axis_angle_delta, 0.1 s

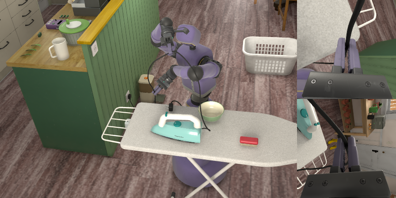R 364 153 1294, 51 72 -47, 43 26 86, 5. L 376 2 966, 82 -15 -56, 9 -92 38, 5. Camera 1345 1321 2194, -45 -65 -61, -77 63 -9

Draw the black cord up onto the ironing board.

right position: 2.6 -0.3 -2.0; rotation: -0.54 -0.48 -0.69 4.4; gripper: 0.4
left position: -2.4 2.2 1.2; rotation: 0.21 0.89 -0.39 14.0; gripper: 0.4
